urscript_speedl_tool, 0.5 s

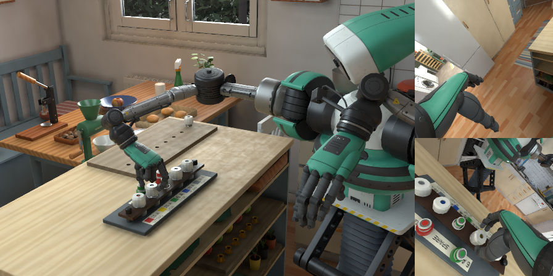R -178 666 1282, -1 100 0, 94 0 -35, 43, tips 15 17 124, 24 76 125, 6 75 125, -10 40 63, -21 39 58. L 194 450 771, 0 100 0, 77 0 64, 96, tips 15 12 123, 21 -106 124, 4 -106 125, -13 -107 122, -28 -104 102. Base. Camera 747, -1 38 93, 100 2 0

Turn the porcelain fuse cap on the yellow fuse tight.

speedl(in_tool([-0.001, -0.001, -0.002, 0.01, -0.01, -1.93]), a=5) # right
rq_move(139) # right
set_thumb([0.000, 0.000, 0.000]) # right
set_index([0.000, 0.000, 0.000]) # right
set_middle([0.000, 0.000, 0.000]) # right
set_ring([0.000, 0.000, 0.003]) # right
set_little([0.000, 0.000, 0.000]) # right
speedl(in_tool([0.000, 0.000, 0.000, 0.00, 0.00, 0.00]), a=5) # left
rq_move(0) # left
set_thumb([0.000, 0.000, 0.000]) # left
set_index([0.000, 0.000, 0.000]) # left
set_middle([0.000, 0.000, 0.000]) # left
set_ring([0.000, 0.000, 0.000]) # left
set_little([0.000, 0.000, 0.000]) # left
set_base([0.000, 0.000, 0.000])
